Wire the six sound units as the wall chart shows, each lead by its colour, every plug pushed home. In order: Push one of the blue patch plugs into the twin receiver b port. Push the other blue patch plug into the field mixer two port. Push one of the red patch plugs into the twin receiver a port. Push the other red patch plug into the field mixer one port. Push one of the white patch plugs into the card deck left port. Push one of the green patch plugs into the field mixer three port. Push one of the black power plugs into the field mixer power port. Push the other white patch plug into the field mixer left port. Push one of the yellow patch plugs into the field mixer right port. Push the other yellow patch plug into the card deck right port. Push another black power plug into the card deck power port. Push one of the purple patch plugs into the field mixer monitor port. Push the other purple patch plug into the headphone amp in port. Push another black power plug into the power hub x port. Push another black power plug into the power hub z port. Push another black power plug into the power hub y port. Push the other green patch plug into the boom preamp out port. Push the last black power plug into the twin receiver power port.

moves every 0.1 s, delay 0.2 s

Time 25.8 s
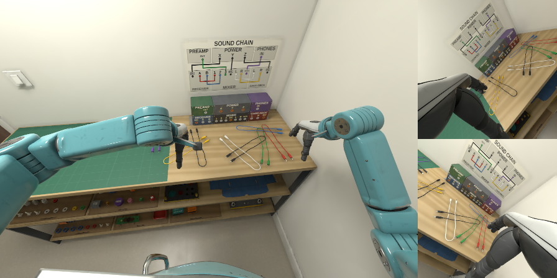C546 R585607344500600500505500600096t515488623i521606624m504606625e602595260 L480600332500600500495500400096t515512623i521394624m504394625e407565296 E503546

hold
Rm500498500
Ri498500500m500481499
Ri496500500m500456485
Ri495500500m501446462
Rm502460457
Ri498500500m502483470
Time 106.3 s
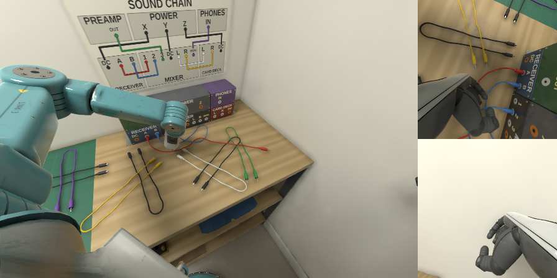C545 R615568294490558581589469533011t518529606i518565607m506544574e578610213 L468609366492545589516413546012t517472606i517434608m507456574e414540324 E528545

L525499499502486480500
L524499499501486480500
L523500500500485480500
L523500500499485480500
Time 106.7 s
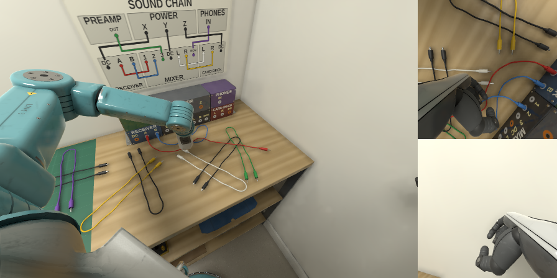C545 R615568294490558581589469533011t518529606i518565607m506544574e578610213 L478609366487545589480411541012t517472606i517434608m507456574e417543325 E528545

L523500499498485480500
L523500499497485480500
L523500500496485480500
L522500500495485481500
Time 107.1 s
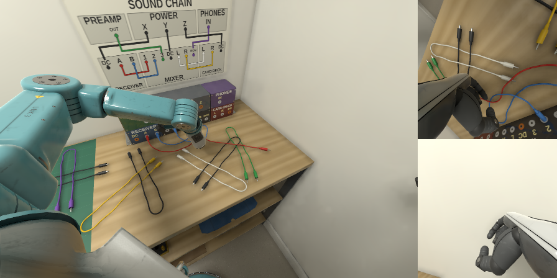C545 R615568294490558581589469533011t518529606i518565607m506544574e578610213 L488609365481551584446423535012t517472606i517434608m507456574e419545326 E528545

L521500500494485481500e506503502
L521500501494485481500
L521500500493485482500
L521500500492485482500
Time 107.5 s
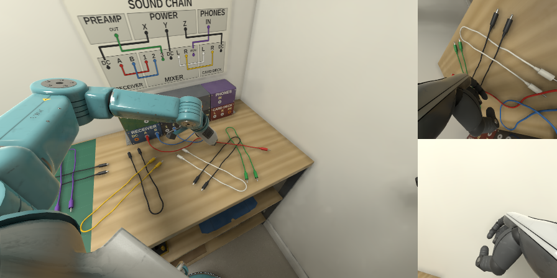C545 R615568294490558581589469533011t518529606i518565607m506544574e578610213 L497609365479562575422442525012t517472606i517434608m507456574e421548327 E528545

L521500500492484483500
L521501500491484483500
L521501501490485483500
L519501501490485483500
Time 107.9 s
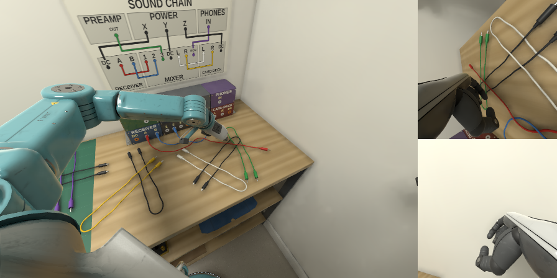C545 R615568294490558581589469533011t518529606i518565607m506544574e578610213 L507610364481577561405471508012t517472606i517434608m507456574e424551327 E528545

L519501500489484484500
L520501500489484484500
L520501501489484484500
L519502501488484485500
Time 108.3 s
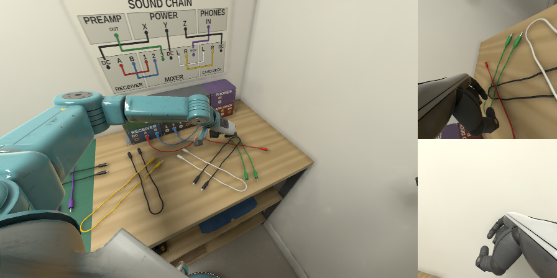C545 R615568294490558581589469533011t518529606i518565607m506544574e578610213 L516611364489590543401494487012t517472606i517434608m507456574e427555327 E528545

L518502501488484485500
L519501500488485485500
L519501500488485486500
L519502501487484486500e510510499
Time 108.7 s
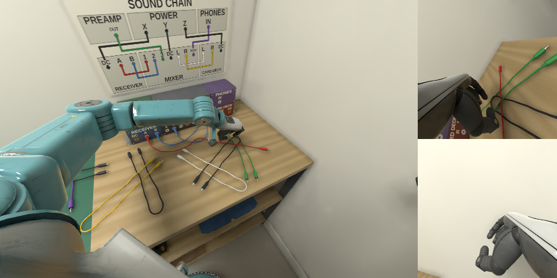C545 R615568294490558581589469533011t518529606i518565607m506544574e578610213 L524612363500596527407510466012t517472606i517434608m507456574e430561327 E528545

L518503501486484486500
L518502501486484486500
L518503500486484487500
L519503500486484487500
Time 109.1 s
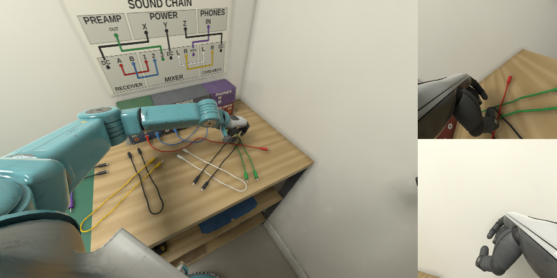C545 R615568294490558581589469533011t518529606i518565607m506544574e578610213 L534613363519598507423519439012t517472606i517434608m507456574e435565326 E528545

L518503500486483488500
L517503500486483488500
L518504500486483488500
L518504501486483488500
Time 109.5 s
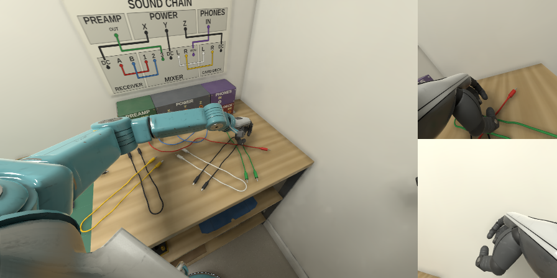C545 R615568294490558581589469533011t518529606i518565607m506544574e578610213 L542614362537593493444516419012t517472606i517434608m507456574e440572324 E528545

L517504500486484489500
L515504500488487491500
L513505500491490493500
L512506500496494496500
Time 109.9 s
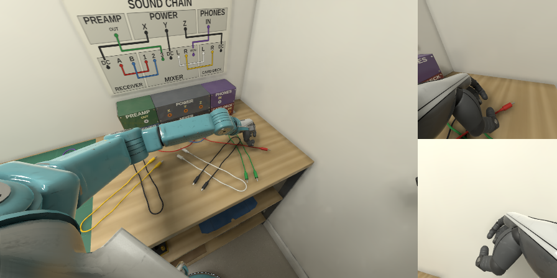C545 R615568294490558581589469533011t518529606i518565607m506544574e578610213 L551615362554583485468504406012t517472606i517434608m507456574e446579321 E528545

L511507500
L507505500
L503503500500500500500
hold
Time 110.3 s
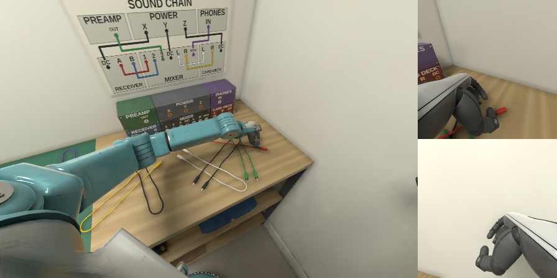C545 R615568294490558581589469533011t518529606i518565607m506544574e578610213 L555617362560579485475500403012t517472606i517434608m507456574e452582319 E528545

hold
hold
L505500499
L511502497
L516507495e514499498
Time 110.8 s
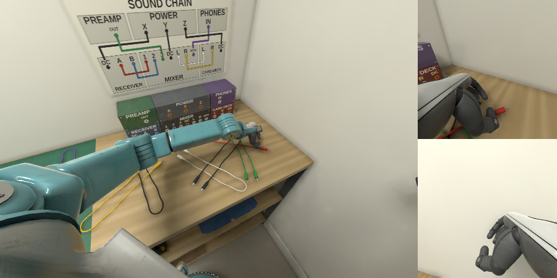C545 R615568294490558581589469533011t518529606i518565607m506544574e578610213 L556618362560579485475500403012t517472606i517434608m507456574e453582319 E528545

L516512495
L511513497
L504514499
L500513500
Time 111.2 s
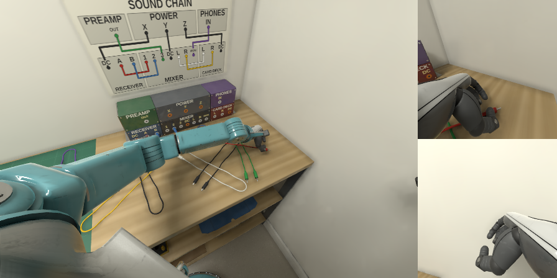C545 R615568294490558581589469533011t518529606i518565607m506544574e578610213 L562621360559579484475500403012t517472606i517434608m507456574e458583318 E528545

L498512500
L499509500
L499507500
L499505500
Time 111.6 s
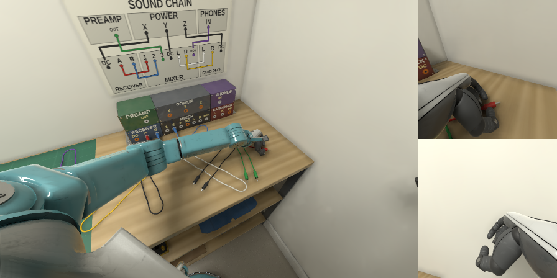C545 R615568294490558581589469533011t518529606i518565607m506544574e578610213 L563626360559579484475500403012t517472606i517434608m507456574e460585316 E528545

L500504500
L500502500500501500500
Lm500500501
L500501500
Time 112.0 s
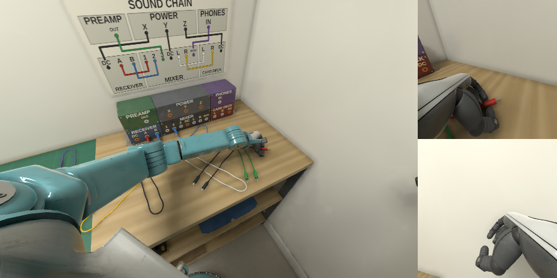C545 R615568294490558581589469533011t518529606i518565607m506544574e578610213 L562629360560579485475500403012t517472606i517434608m507456574e460586316 E528545

Lt500497500i500503500
Lt500495500i500505500
hold
Li500505500
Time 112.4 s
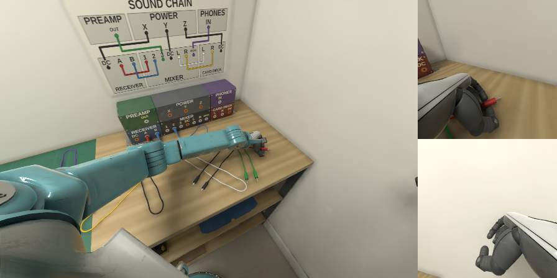C545 R615568294490558581589469533011t518529606i518565607m506544574e578610213 L562629360559579484474500403010t517471606i518436608m507456574e460585316 E528545

Lt500498500i501505500
Li501505500
Lt500498500i500501500
Lt501496498i501505497
